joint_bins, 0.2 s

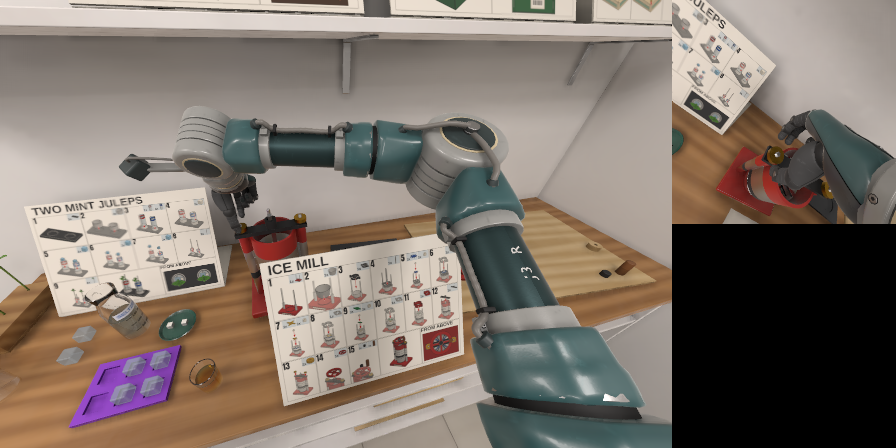R joints 111 15 -93 91 75 -81 74, 576 90 280, 1 0 -100, 100 7 1, 41, tips 15 19 124, 24 75 125, 7 75 125, -10 40 65, -21 39 58. Torso joints 638. Base. Head -14 37. Camera 138 -23 573, 77 -20 -61, -25 -97 0

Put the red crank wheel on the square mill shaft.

135 127 131 122 135 125 122 108 128 128 128 128 128 128 128 128 128 128 128 128 128 128 128 128 128 128 128 128 128
